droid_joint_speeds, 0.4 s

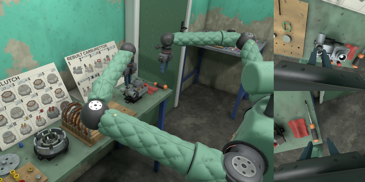R joints 127 58 -118 106 109 -89 -136, 732 -369 972, 0 0 -100, -2 -100 0, 46. L joints 100 18 -84 86 -81 99 -111, 806 -73 967, 0 -1 -100, 0 -100 1, 17. Torso joints 451. Base. Camera 49 835 1626, 52 -68 -52, -79 -61 2

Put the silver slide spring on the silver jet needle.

[0.00, 0.00, 0.00, 0.00, 0.00, 0.00, 0.00, 0.58, -0.02, 0.00, -0.01, 0.01, -0.02, -0.02, 0.00, 1.00, 0.000, 0.000, 0.000, 0.000]
